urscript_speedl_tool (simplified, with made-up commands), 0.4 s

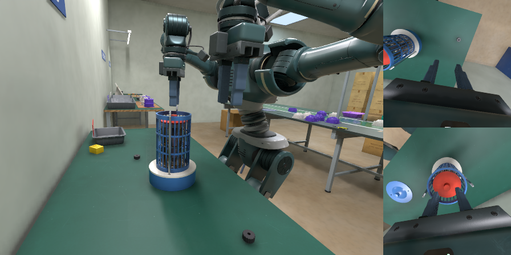R -51 57 566, 0 100 0, -7 0 -100, 40. L 76 26 368, -1 100 0, 34 0 -94, 40. Base. Camera 320, 1 24 97, 100 -4 0

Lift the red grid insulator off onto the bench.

right: speedl(in_tool([0.002, 0.000, 0.086, 0.00, 0.00, -0.02]), a=5)
right: rq_move(163)
left: speedl(in_tool([0.000, 0.000, 0.000, 0.00, 0.00, 0.00]), a=5)
left: rq_move(162)
set_base([0.000, 0.000, 0.000])
